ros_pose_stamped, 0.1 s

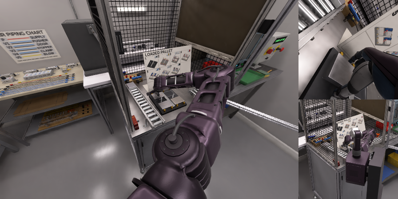R 312 -587 38, -18 -20 -96, 71 -70 1, 48, tips 14 -2 104, 13 80 105, 5 36 60, -8 34 53, -18 34 48. Base. Head -60 43. Camera 91 -76 514, 36 -63 -68, -87 -50 0
pose: {position: {x: 0.3116, y: -0.5874, z: 0.0376}, orientation: {x: 0.914, y: 0.382, z: -0.122, w: 0.057}}
gripper: {position: 0.0478}
thumb: {thumb_x: 0.0137, thumb_y: -0.0023, thumb_z: 0.1044}
index: {index_x: 0.0130, index_y: 0.0800, index_z: 0.1054}
middle: {middle_x: 0.0051, middle_y: 0.0363, middle_z: 0.0603}
ring: {ring_x: -0.0083, ring_y: 0.0339, ring_z: 0.0528}
little: {little_x: -0.0180, little_y: 0.0336, little_z: 0.0476}
base: {forward: 0.0000, left: 0.0000, turn_left: 0.000}
head: {pan: -1.050, tilt: 0.751}

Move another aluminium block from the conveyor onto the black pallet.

pose: {position: {x: 0.3122, y: -0.5880, z: 0.0381}, orientation: {x: 0.914, y: 0.382, z: -0.122, w: 0.057}}
gripper: {position: 0.0469}
thumb: {thumb_x: 0.0123, thumb_y: -0.0020, thumb_z: 0.1044}
index: {index_x: 0.0130, index_y: 0.0798, index_z: 0.1052}
middle: {middle_x: 0.0051, middle_y: 0.0362, middle_z: 0.0619}
ring: {ring_x: -0.0083, ring_y: 0.0342, ring_z: 0.0551}
little: {little_x: -0.0184, little_y: 0.0340, little_z: 0.0484}
base: {forward: 0.0001, left: -0.0001, turn_left: 0.000}
